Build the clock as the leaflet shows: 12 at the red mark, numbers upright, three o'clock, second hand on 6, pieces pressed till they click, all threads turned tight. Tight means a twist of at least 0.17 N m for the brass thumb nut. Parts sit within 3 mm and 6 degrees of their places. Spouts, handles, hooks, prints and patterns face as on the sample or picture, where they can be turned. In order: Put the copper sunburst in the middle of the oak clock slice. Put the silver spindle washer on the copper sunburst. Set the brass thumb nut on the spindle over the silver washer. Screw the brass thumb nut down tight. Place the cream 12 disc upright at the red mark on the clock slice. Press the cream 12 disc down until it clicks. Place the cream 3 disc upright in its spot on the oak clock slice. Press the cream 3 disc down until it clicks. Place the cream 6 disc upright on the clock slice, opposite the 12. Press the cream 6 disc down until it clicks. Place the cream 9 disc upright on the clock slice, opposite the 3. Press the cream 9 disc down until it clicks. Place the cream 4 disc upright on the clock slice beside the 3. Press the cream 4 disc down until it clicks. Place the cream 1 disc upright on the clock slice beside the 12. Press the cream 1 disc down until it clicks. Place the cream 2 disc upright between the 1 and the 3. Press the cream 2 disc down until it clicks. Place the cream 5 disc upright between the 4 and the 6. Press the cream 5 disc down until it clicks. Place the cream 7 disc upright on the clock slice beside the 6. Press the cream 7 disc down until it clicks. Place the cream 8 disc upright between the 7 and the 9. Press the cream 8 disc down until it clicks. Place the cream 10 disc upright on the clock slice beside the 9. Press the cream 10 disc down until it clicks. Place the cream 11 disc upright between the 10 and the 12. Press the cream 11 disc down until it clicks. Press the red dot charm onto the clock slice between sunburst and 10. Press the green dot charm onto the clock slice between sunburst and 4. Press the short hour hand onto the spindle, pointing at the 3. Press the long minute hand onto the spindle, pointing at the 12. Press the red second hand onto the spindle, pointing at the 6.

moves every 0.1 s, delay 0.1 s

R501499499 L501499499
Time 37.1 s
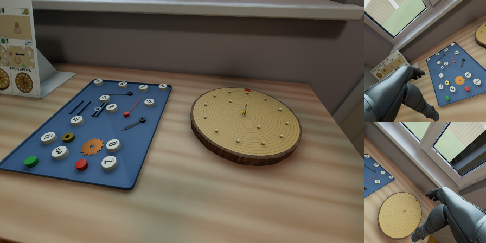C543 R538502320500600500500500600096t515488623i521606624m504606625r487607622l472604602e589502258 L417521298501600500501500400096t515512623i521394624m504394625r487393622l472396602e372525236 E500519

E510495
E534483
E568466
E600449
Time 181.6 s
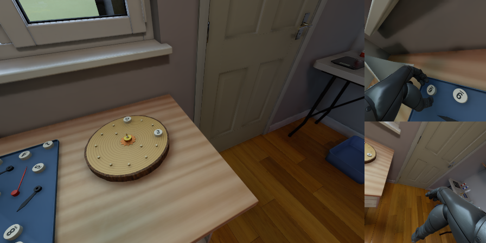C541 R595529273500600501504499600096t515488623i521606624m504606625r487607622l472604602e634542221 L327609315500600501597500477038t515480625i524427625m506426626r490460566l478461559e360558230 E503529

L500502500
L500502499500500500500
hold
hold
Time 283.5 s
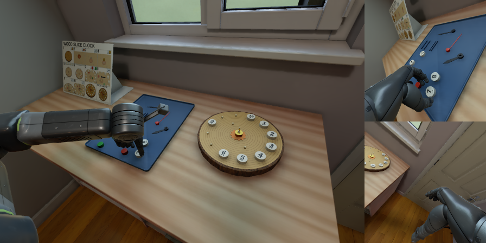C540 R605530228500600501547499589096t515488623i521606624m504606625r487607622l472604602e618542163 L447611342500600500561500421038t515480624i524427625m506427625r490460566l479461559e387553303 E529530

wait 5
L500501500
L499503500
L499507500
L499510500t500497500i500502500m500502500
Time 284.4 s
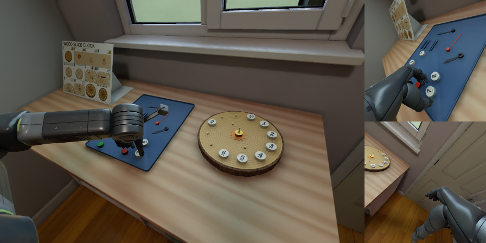C540 R605530228500600501547499589096t515488623i521606624m504606625r487607622l472604602e618542163 L447611342500600500561500421038t515480624i524427625m506427625r490460566l479461559e387553303 E529530

L500509500t500495500i500504500m500505500
L500506499t500495500i500504500
Lt500496500i500504500m500505500
L500500500t500496500i500504500m500505500
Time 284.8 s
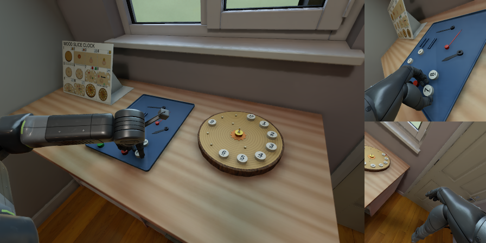C540 R605530228500600501547499589096t515488623i521606624m504606625r487607622l472604602e618542163 L447615342500600500561500421029t515475624i524431625m506431625r490460566l479461559e387554304 E529530

Lt500496500i500504500m500505500
Lt500501500i500504500m500499500
Lt500498499i500501500m500501499
Lt500492498i500502499m500504498r500499499l500500499
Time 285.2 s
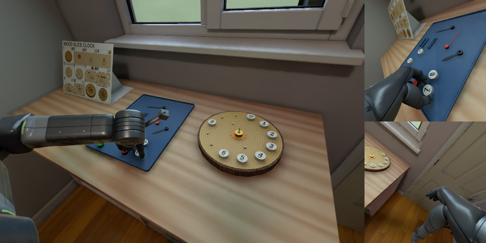C540 R605530228500600501547499589096t515488623i521606624m504606625r487607622l472604602e618542163 L447615342500600500561500421026t515475625i524434625m506434626r490460566l479461559e387554304 E529530

Lt501486497i499503499m500506498r500500497l500500497
Lt501490498m500505499l501500497
Lr500500497
L500498500r500500497l501499498
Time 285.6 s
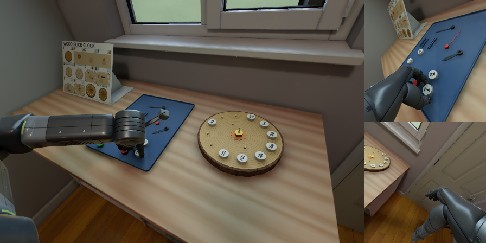C540 R605530228500600501547499589096t515488623i521606624m504606625r487607622l472604602e618542163 L447615342500600500561500421024t515473624i524433625m506434625r490460563l479461557e387554304 E529530

L500497500l500500498
L500491500i500505499r500500497l500500498
L500483499t500491498r500499497l500500498
L506475499500507500500m500506498l500499498
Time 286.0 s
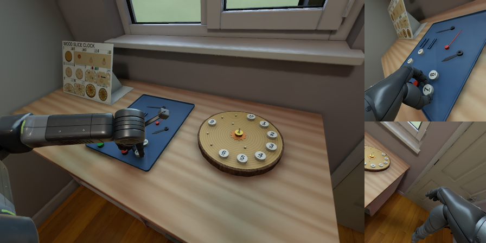C540 R605530228500600501547499589096t515488623i521606624m504606625r487607622l472604602e618542163 L447614342500600500561500421024t516473624i524433625m506434625r490460560l479461555e387554304 E529530

L517471500500519501500r500499498l500499498
L528472500500529500500i499504499r500499498l500499498
L536478500500536500500e500492501
L538484500500540500500t501490498r500499499l500499499e501493500
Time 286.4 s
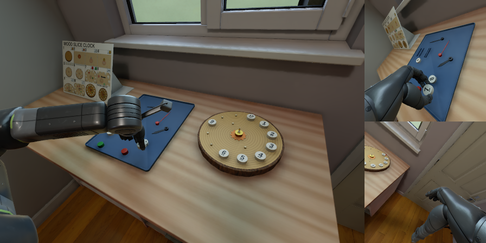C540 R605530228500600501547499589096t515488623i521606624m504606625r487607622l472604602e618542163 L454603342500600500541500409024t515473624i524434625m507434625r490459557l478459552e387552303 E529530

L540487500500542500500t501488497i499505498r499499499e502495501
L540491499500542500500m499507498e503497503
L540494500500542499500r499498499e505498504
L540496500500542499500i499505499e507497506
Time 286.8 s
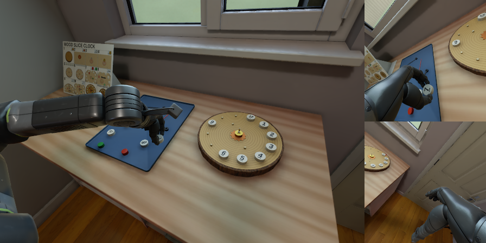C540 R605530228500600501547499589096t515488623i521606624m504606625r487607622l472604602e618542163 L470598343499600500485500401024t515473624i524434625m506434625r490458556l478458551e388550305 E529530

L539497500500541499500
L540499500500542499500
L540501500499542499500
L540502500499542499500
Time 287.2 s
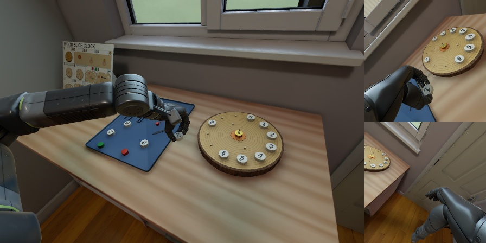C540 R606530228500600501547499589096t515488623i521606624m504606625r487607622l472604602e618542163 L486597343499600500432500427024t516473624i523434625m506434626r489457556l478458551e392548308 E529530

L539504500500541499500
L538507500500540499500e533500521
L534509500500536499500e535503520
L526512500500528499500e530507516
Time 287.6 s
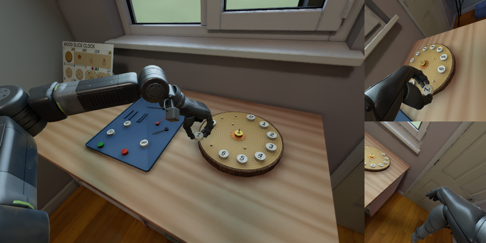C540 R605530228500600500547500589096t515488623i521606624m504606625r487607622l472604602e618542163 L504599343500600500401500483024t516473624i523434625m506434626r489457556l478458551e408548319 E529530

L516516499500518500500
L507515499500510500500
L502510499
L500504500
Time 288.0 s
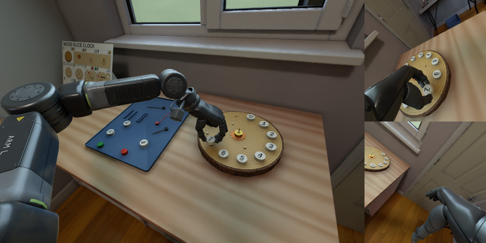C540 R605530228500600501547500589096t515488623i521606624m504606625r487607622l472604602e618542163 L510604343499600500400499506024t516473624i523434625m506434626r489457556l478458551e414551322 E529530

hold
hold
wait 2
L498499499t499488497m500507497
hold
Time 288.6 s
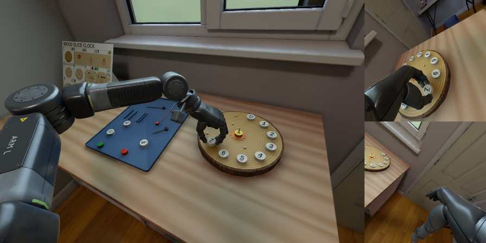C540 R605530228500600501547500589096t515488623i521606624m504606625r487607622l472604602e618542163 L511606343500600500400500506024t516473624i523434625m506434626r489457556l478458551e414551322 E529530

L498499499
hold
hold
hold
hold
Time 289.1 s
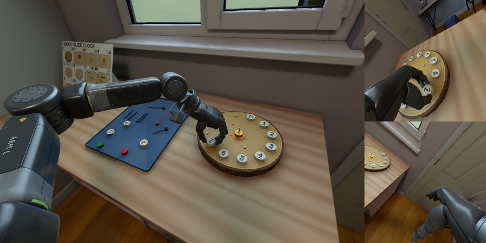C540 R605530228500600500547500589096t515488623i521606624m504606625r487607622l472604602e618542163 L510606343500600500400500506024t514473624i523434625m506434625r489457556l478458551e414551322 E529530

hold
L499500498501498499500
L499501498501497499500
L499503498
L499504499
L499505499
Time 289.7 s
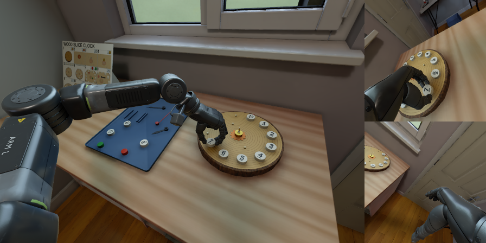C540 R605530228500600501547500589096t515488623i521606624m504606625r487607622l472604602e618542163 L510607342500600501400500504024t514473624i523434625m506434625r489457556l478458551e413552321 E529530

L499503500
hold
Lt502488497
L499499499
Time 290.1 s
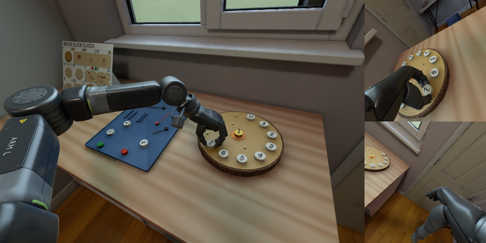C540 R605530228500600501547500589096t515488623i521606624m504606625r487607622l472604602e618542163 L510608343500600500400500504024t514473624i523434625m506434625r489457556l478458551e413552321 E529530

hold
hold
L499498499t500494499i500503500m500504499
L499497499t499500500i500500501m500500501
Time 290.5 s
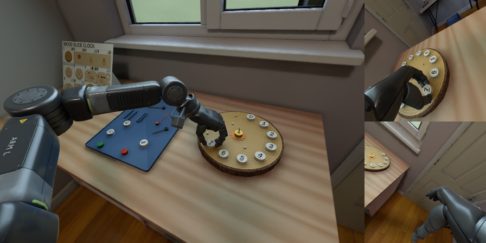C540 R605530228500600501547500589096t515488623i521606624m504606625r487607622l472604602e618542163 L510608342500600501400500504024t515473624i523434625m506434625r489457556l478458551e413552321 E529530

Lt500501500i500499500m500499500
L499497499t500502500i500498500m500498500
L499495499t500502500i500498499m500498499
L499493500t500503500i500497500m500497500
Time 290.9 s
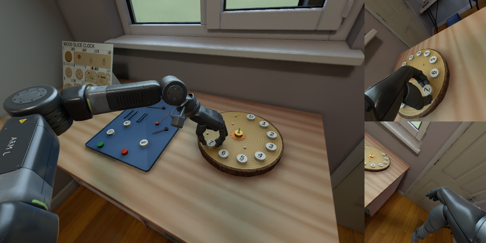C540 R605530228500600500547500589096t515488623i521606624m504606625r487607622l472604602e618542163 L510608342500600501400500504027t514475624i524432626m506432626r489457556l478458551e413552321 E529530

L499492500m500497500r500501501l500501501
L499492500t501496500i500502500m501503500r501503510l501503509
L499493500t501492500i500509500m501510500
L499495500t501498500i500502500m500501500
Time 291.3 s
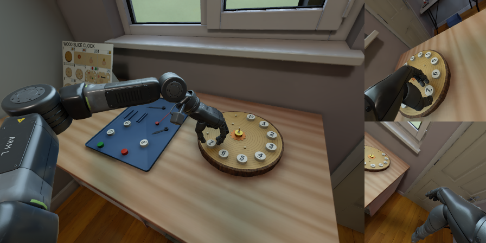C540 R605530228500600501547500589096t515488623i521606624m504606625r487607622l472604602e618542163 L510605343500600501400500504031t515476624i524430625m506430626r490458558l478460553e413551321 E529530

Lt500493499i500503500m500503499r500500502l500499501
L500498499t500497500i500504500m500504500r500500501l500499500
Lt500496500m500505500
L499499499t500497500i500505500m500505500
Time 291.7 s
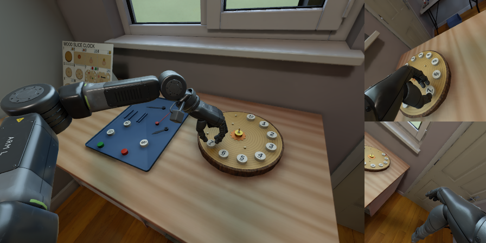C540 R605530228500600500547500589096t515488623i521606624m504606625r487607622l472604602e618542163 L511604343500600501400500504016t515468624i524437626m507438625r490460566l479461559e413551321 E529530

L499500499i500502499m500502499
L499501500t500493498i499504499m500504499r500500498l500500498
L499502500t500501500i500501500m500501500r499500500l500501500
L499503499t500497499i500502500m500502500r500500499
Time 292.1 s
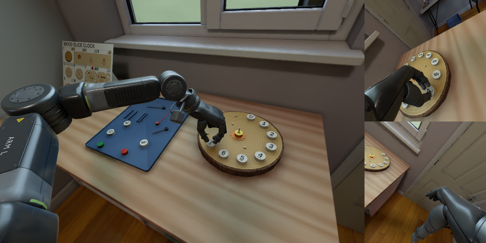C540 R605530228500600501547500589096t515488623i521606624m504606625r487607622l472604602e618542163 L510604343500600501400500504009t515465624i524441625m507441625r490460566l479460559e413551321 E529530

L499504499t500502501i500499500m500499500r500500501
L499505499t500498500i500501500m500501500l501500500
L499506500t500501501i500499501m500499501
L499508500t500501501
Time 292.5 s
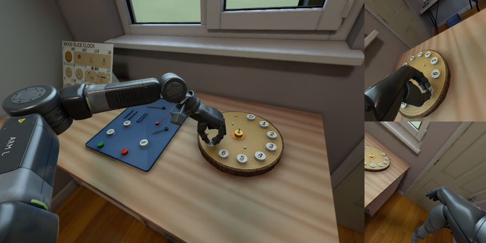C540 R605530228500600501547500589096t515488623i521606624m504606625r487607622l472604602e618542163 L511606343501600501400501504007t515464624i523442625m507442625r490460566l479461559e413552322 E529530

L499510500t499502501i501497501m500498501
L498512500
L498513500m500498500
Li501496501
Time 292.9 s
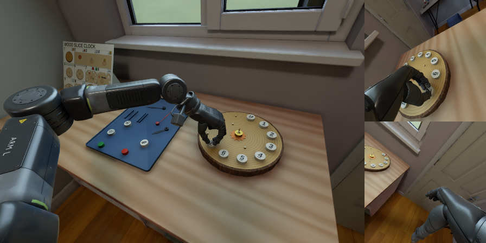C540 R605530228500600501547499589096t515488623i521606624m504606625r487607622l472604602e618542164 L511606343501600501400501504007t515464624i523443625m506442625r490460566l479461559e413552322 E529530

Lt499503501
hold
Lt499504501m500501500
L499510500i501496501e500499500
L499504500i501495501
L499499500t499510501i500489501m500494500
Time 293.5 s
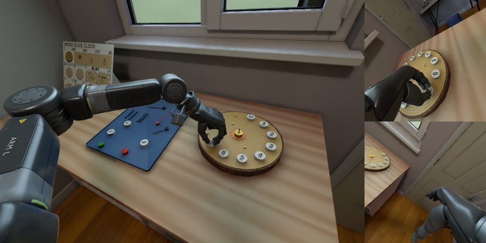C540 R605530228500600501547499588096t515488623i521606624m504606625r487607622l472604602e618542164 L511606343501600501400501503008t515464624i524442625m506441625r490460566l479461559e413552322 E529530

L498496500t499518501i501482500m500489500
L499494500t500516500i501478499m500486500
L499494499t500508499i500491499m500491500
L499496499t501501499i499500500
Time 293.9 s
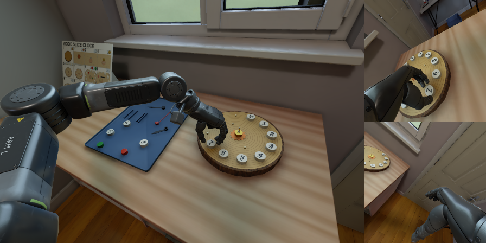C540 R605530228500600500547500589096t515488623i521606624m504606625r487607622l472604602e618542163 L510605342500600500400500504036t514479625i524426625m506431625r490460566l479461559e413551321 E529530

L499497499i499505501
hold
hold
L499499500
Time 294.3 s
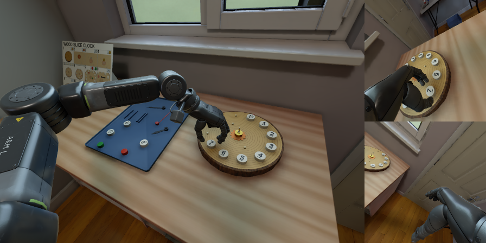C540 R605530228500600501547499589096t515488623i521606624m504606625r487607622l472604602e618542163 L510604342500600501400500504039t515480624i524426626m507427625r490460566l479461559e413550321 E529530

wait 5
L499497499
L498495499500498500500
L492490501500493500500
L484487503500487500500
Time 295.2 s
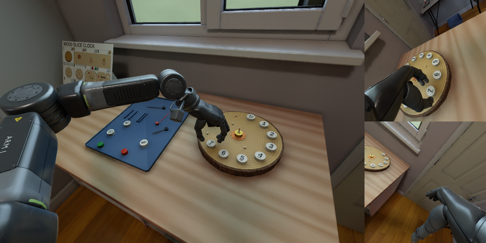C540 R605530228500600500547500589096t515488623i521606624m504606625r487607622l472604602e618542163 L510603343500600501400500502039t515480624i524426626m507427625r490460566l479461559e413550321 E529530

L474485505500478500500
L465487506500470500500
L457490508500463500500e464494477
L452493509499458500500
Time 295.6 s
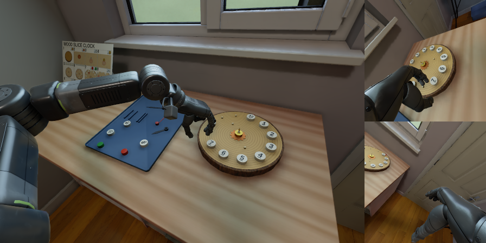C540 R605530228500600501547500589096t515488623i521606624m504606625r487607622l472604602e618542163 L499598345500600501405500468039t515480624i524426626m507427625r490460566l479461559e403548316 E529530

L451495509499456500500
L451499509500455500500
L451502509500455501500
L452504510500456501500
